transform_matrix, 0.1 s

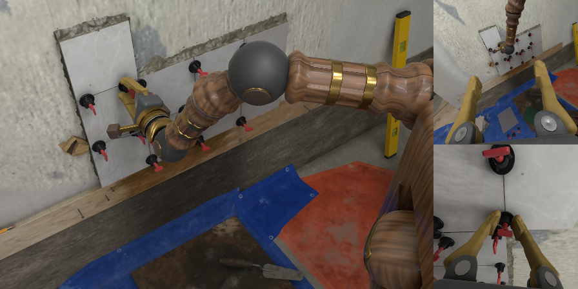R 670 -403 725, 70 -71 -1, -21 -21 95, 22. L 379 101 795, 40 -92 -7, -92 -39 -7, 100. Camera 303 345 1373, 15 -68 -72, -98 -20 0
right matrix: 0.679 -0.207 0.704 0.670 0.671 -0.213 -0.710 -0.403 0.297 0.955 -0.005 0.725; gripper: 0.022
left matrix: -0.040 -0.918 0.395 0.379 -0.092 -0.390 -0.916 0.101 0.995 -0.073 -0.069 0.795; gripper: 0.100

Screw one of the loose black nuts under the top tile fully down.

right matrix: 0.504 -0.500 0.704 0.668 0.503 -0.493 -0.710 -0.402 0.702 0.712 0.003 0.728; gripper: 0.010
left matrix: -0.041 -0.917 0.396 0.378 -0.091 -0.391 -0.916 0.101 0.995 -0.074 -0.068 0.795
